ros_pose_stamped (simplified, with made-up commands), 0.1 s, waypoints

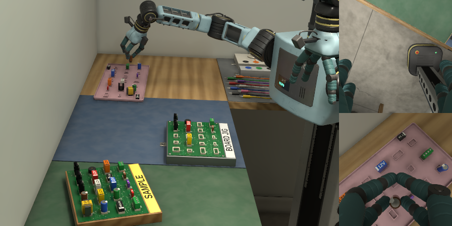R 422 -681 115, 18 -46 -87, -93 -36 -1, 0, tips 19 -5 131, 19 8 131, -19 14 131, -19 -15 131. L 402 401 355, 0 0 -100, 0 -100 0, 112, tips 19 66 131, 19 -66 131, -19 -66 131, -19 66 131. Base. Camera 1200 1217 755, -42 -81 -40, -90 44 5
right_pose: {position: {x: 0.4220, y: -0.6811, z: 0.1147}, orientation: {x: 0.796, y: -0.547, z: 0.215, w: 0.144}}
right_gripper: {position: 0.0000}
right_thumb: {thumb_x: 0.0186, thumb_y: -0.0049, thumb_z: 0.1309}
right_index: {index_x: 0.0186, index_y: 0.0079, index_z: 0.1308}
right_middle: {middle_x: -0.0186, middle_y: 0.0138, middle_z: 0.1308}
right_ring: {ring_x: -0.0186, ring_y: -0.0147, ring_z: 0.1311}
left_pose: {position: {x: 0.4024, y: 0.4015, z: 0.3552}, orientation: {x: 1.000, y: 0.000, z: -0.001, w: 0.000}}
left_gripper: {position: 0.1117}
left_thumb: {thumb_x: 0.0186, thumb_y: 0.0661, thumb_z: 0.1311}
left_index: {index_x: 0.0186, index_y: -0.0661, index_z: 0.1310}
left_middle: {middle_x: -0.0186, middle_y: -0.0661, middle_z: 0.1310}
left_ring: {ring_x: -0.0186, ring_y: 0.0661, ring_z: 0.1310}
base: {forward: 0.0000, left: 0.0000, turn_left: 0.000}

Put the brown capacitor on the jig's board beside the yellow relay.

right_pose: {position: {x: 0.4410, y: -0.5923, z: 0.1146}, orientation: {x: 0.884, y: -0.393, z: 0.234, w: 0.102}}
right_gripper: {position: 0.0006}
right_thumb: {thumb_x: 0.0186, thumb_y: -0.0026, thumb_z: 0.1296}
right_index: {index_x: 0.0186, index_y: 0.0034, index_z: 0.1287}
right_middle: {middle_x: -0.0186, middle_y: 0.0100, middle_z: 0.1294}
right_ring: {ring_x: -0.0186, ring_y: -0.0100, ring_z: 0.1297}
left_pose: {position: {x: 0.4024, y: 0.4020, z: 0.3550}, orientation: {x: 1.000, y: 0.000, z: 0.000, w: 0.001}}
base: {forward: 0.0000, left: 0.0002, turn_left: 0.001}
